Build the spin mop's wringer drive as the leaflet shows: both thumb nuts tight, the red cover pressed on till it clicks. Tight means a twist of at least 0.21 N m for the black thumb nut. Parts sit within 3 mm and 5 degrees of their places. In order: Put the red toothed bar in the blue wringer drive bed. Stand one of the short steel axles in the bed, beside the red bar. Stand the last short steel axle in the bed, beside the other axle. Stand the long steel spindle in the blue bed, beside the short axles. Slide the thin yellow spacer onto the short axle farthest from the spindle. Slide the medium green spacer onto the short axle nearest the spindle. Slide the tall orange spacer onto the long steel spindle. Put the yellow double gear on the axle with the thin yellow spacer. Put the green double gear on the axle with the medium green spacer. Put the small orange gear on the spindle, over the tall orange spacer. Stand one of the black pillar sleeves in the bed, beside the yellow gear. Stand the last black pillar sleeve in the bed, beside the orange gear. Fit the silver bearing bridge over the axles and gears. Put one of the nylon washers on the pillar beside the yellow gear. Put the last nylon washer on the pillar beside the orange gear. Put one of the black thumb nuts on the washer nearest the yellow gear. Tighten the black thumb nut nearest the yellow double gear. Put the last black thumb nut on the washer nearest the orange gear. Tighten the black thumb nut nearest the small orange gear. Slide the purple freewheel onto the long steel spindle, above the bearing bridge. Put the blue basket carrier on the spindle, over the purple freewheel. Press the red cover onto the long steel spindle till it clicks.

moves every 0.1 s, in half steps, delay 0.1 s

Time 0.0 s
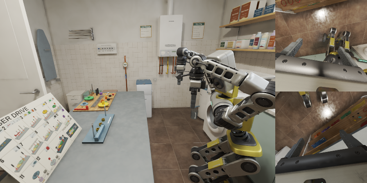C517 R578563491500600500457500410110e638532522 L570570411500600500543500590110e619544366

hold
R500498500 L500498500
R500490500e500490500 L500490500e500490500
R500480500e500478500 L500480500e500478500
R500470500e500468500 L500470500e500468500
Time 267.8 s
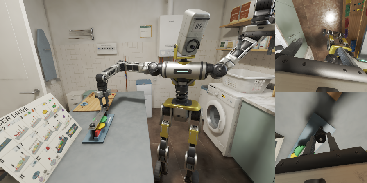C517 R435601479500600500561500579036e464536545 L640511417500600500409500541110e683485468

R500500500500388500500
R500500500500388500500
R500500500500388500500
R500500500500390500500
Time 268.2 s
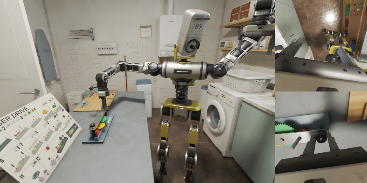C517 R435601479500600500482500598036e464536545 L640511417500600500409500541110e683485468

R500500500500390500500
R500500500500388500500
R500500500500388500500
R500500500500388500500
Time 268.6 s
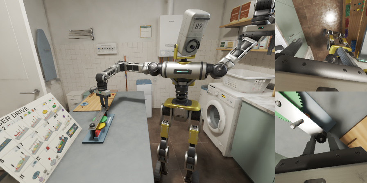C517 R435601479500600500416500554036e464536545 L640511417500600500409500541110e683485468

R500500500500388500500
R500500500500388500500
R500500500500388500500
R500500500499388498500
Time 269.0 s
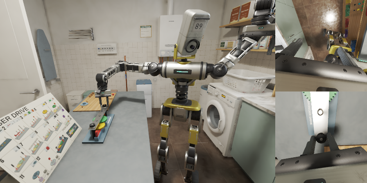C517 R436601479500600500403500474036e464536545 L640511417500600500409500541110e683485468

R500500500499390498500
R500500500500390500500
R500500500500388500500
R500500500500388500500
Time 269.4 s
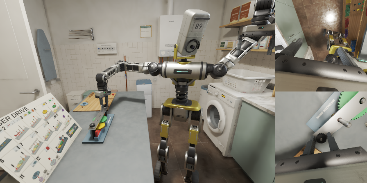C517 R436601479500600500454500411036e464536545 L640511417500600500409500541110e683485468

R500500500500388500500
R500500500500388500500
R500500500500388500500
R500500500500388500500
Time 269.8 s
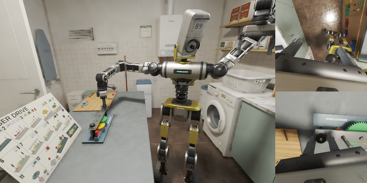C517 R436601479500600500534500406036e464536545 L640511417500600500409500541110e683485468

R500500500500392500500
R500500500500426500500
R500500500500470500500
hold
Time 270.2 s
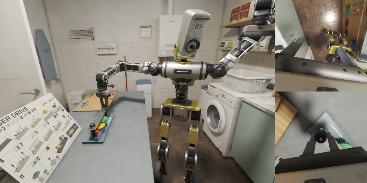C517 R436601479500600500584500445036e464536545 L640511417500600500409500541110e683485468

hold
R500500500500500500464
hold
hold
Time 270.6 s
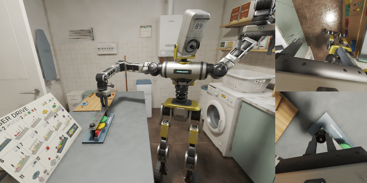C517 R435601479500600500584500446026e464536545 L640511417500600500409500541110e683485468

hold
R500500500500518500500
R500500500500560500500
R500500500500596500500
R500500500500610500500
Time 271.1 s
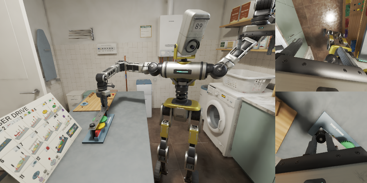C517 R435601479500600500572500430026e464536545 L640511417500600500409500541110e683485468

R502500499500612500500
R502500499500612500500
R500500500500610500500
R500500500500610500500
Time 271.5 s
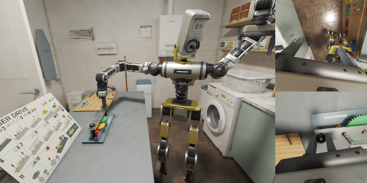C517 R435601479500600500498500400026e464535544 L640511417500600500409500541110e683485468

R500500500500612500500
R502500499500612500500
R502500499500612500500
R502500499500612500500
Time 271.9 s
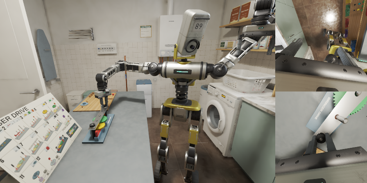C517 R435601479500600500425500434026e464535544 L640511417500600500409500541110e683485468

R500500500500612500500
R500500500500612500500
R500500500500612500500
R502500499500612500500
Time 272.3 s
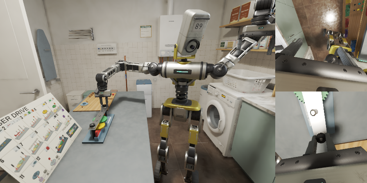C517 R435601479500600500401500510026e464535544 L640511417500600500409500541110e683485468

R502500499500612500500
R500500500500612500500
R500500500500612500500
R500500500500612500500
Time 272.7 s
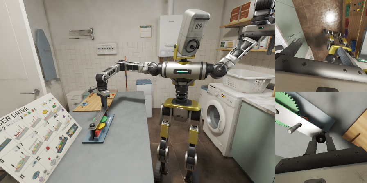C517 R435601479500600500440500580026e464535545 L640511417500600500409500541110e683485468

R500500500500612500500
R502500499500612500500
R502500499500612500500
R500500500500612500500
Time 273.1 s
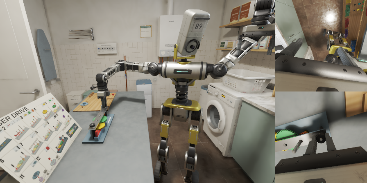C517 R435601479500600500519500598026e464535544 L640511417500600500409500541110e683485468

R500500500500610500500
R500500500500612500500
R500500500500612500500
R500500500500612500500
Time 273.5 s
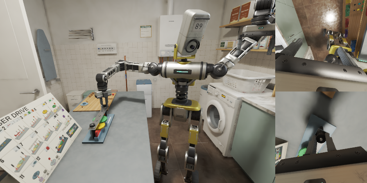C517 R435601479500600500585500552026e464535544 L640511417500600500409500541110e683485468

R500500500500594500500
R502500499500552500500
hold
R500500500500502500500
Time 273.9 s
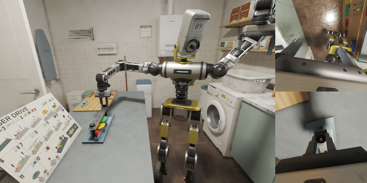C517 R435601479500600500600500491026e464534544 L640511417500600500409500541110e683485468

hold
R500500500500500500510
hold
hold
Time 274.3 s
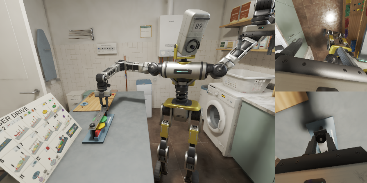C517 R435601479500600500600500490036e464534544 L640511417500600500409500541110e683485468

hold
R500500500500484500500
R500500500500444500500
R500500500500412500500
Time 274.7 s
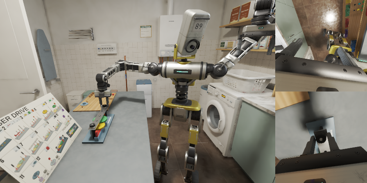C517 R435601479500600500600500500036e464534544 L640511417500600500409500541110e683485468

R500500500500398500500
R500500500500396500500
R500500500500396500500
R500500500500396500500e498508501
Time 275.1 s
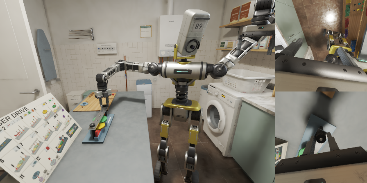C517 R436602479500600500573500568036e464534544 L640511417500600500409500541110e683485468

R500500500500396500500
R500500500500396500500
R501500502500396500500
R500498500500396500500
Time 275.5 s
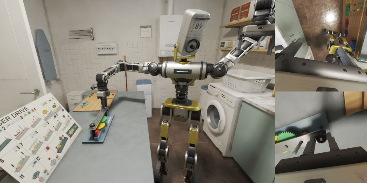C517 R436602479500600500505500600036e464535544 L640511417500600500409500541110e683485468

R500500500500396500500
R500502500500396500500
R500500500500396500500
R500500500500396500500
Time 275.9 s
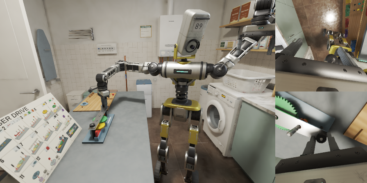C517 R436602479500600500434500575036e464535544 L640511417500600500409500541110e683485468

R500500500500396500500
R500500500500396500500
R500500500500396500500
R500500500500396500500
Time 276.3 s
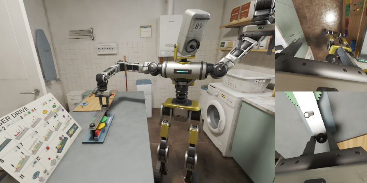C517 R436601479500600500400500507036e464535544 L640511417500600500409500541110e683485468

R500500500500396500500
R498500501500396500500
R500500500500396500500
R500500500499396498500
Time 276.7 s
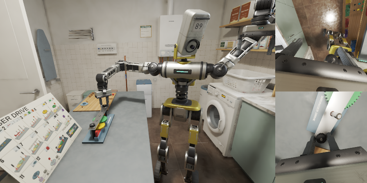C517 R436602479500600500424500435036e464535544 L640511417500600500409500541110e683485468

R500500500499396498500
R500498500500412500500
R500498500500452500500
R500500500
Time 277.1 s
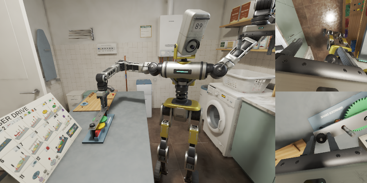C517 R436601479500600500481500402036e464535545 L640511417500600500409500541110e683485468

R500502500500498500500
hold
hold
R500500500500502500464
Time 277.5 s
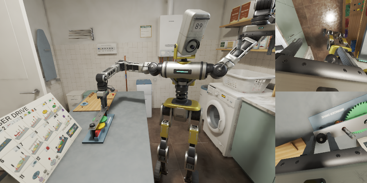C517 R436602479500600500484500401036e464535545 L640511417500600500409500541110e683485468

hold
hold
hold
R500500500500514500500
R500500500500552500500
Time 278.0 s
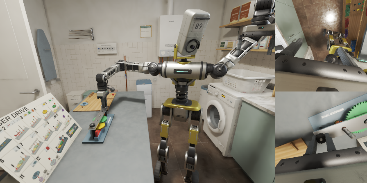C517 R436602479500600500483500401026e464535545 L640511417500600500409500541110e683485468

R500500500500584500500
R500500500500596500500
R500500500500596500500
R500500500500598500500
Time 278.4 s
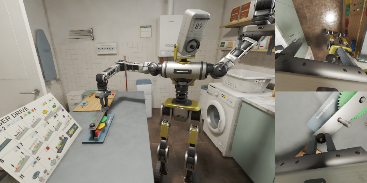C517 R436602479500600500436500423026e464535545 L640511417500600500409500541110e683485468

R500500500500598500500
R500500500500598500500
R500500500500598500500
R501500502500598500500
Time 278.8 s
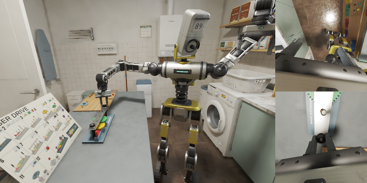C517 R435602479500600500401500485026e464535544 L640511417500600500409500541110e683485468

R501500502500596500500
R501500502500596500500
R501500502500598500500
R503500501500598500500
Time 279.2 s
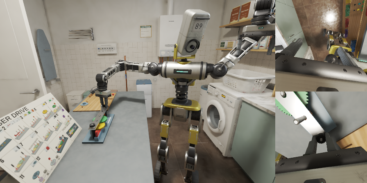C517 R435602479500600500416500554026e464535544 L640511417500600500409500541110e683485468

R503500501500596500500
R503500501500588500500
R503500501500584500500
R503500501500582500500
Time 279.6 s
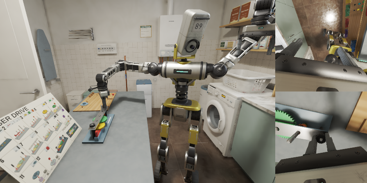C517 R435602479500600500470500595026e464534544 L640511417500600500409500541110e683485468

R502500499500582500500
R502500499499582498500
R500500500499584498500e499508503
R500500500500586500500
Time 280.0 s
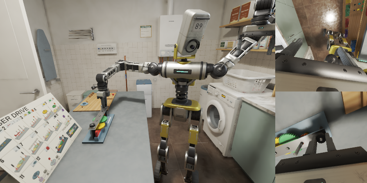C517 R436602479500600500527500596026e464534544 L640511417500600500409500541110e683485468

R500500500500574500500
R500500500500542500500
hold
hold
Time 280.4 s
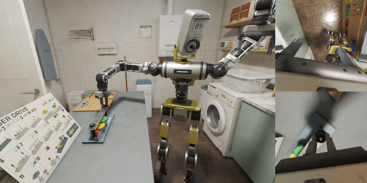C517 R436602479500600500568500573026e464535545 L640511417500600500409500541110e683485468

R498500501500530500500
R498500501500560500500
R500500500500572500500
R500498500500570500500
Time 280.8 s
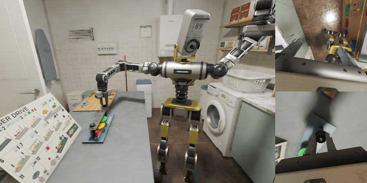C517 R435602479500600500582500558027e464535545 L640511417500600500409500541110e683485468

R500500500500546500500
hold
hold
hold
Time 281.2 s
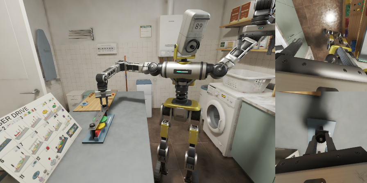C517 R435602479500600500596500529026e464535545 L640511417500600500409500541110e683485468

R500498500500502500522
hold
hold
hold
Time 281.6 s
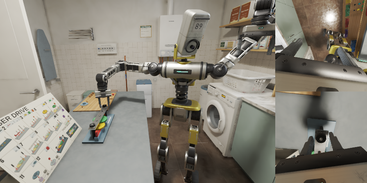C517 R435601479500600500596500528048e464535545 L640511417500600500409500541110e683485468

R496488512502498499500
R491464534504494500500
R483456561507488503500
R474472586508484505500
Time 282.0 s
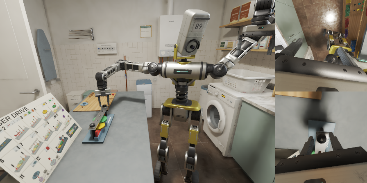C517 R434598482500600501595500530048e465532546 L640511417500600500409500541110e683485468

R469490599509480503500
R468498604512480504500
R466498606510480505500
R466498606510480505500
